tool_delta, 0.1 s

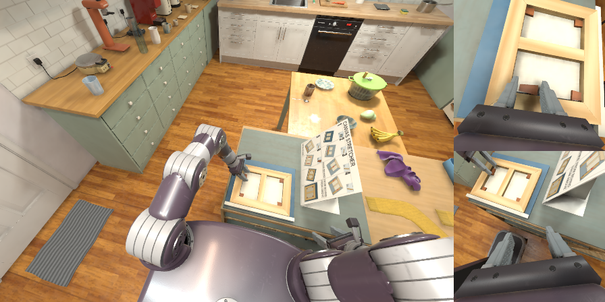R 361 720 144, -15 82 55, 96 -1 28, 66. L 104 881 476, 55 82 -15, -25 -1 -97, 45. Base. Camera 934, 0 81 59, 100 0 0

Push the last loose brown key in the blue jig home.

L503501495506501500500 B500500500
